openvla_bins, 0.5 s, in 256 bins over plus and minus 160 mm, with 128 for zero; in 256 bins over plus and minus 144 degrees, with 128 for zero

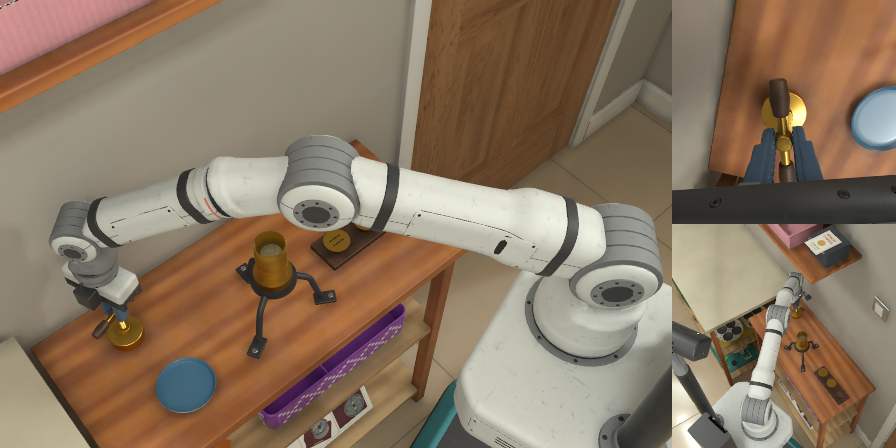R -361 142 1286, 0 59 81, 88 38 -27, 16. Base. Camera 1221, 1 -59 -81

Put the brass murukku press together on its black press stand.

131 115 112 128 126 125 17 128 128 128
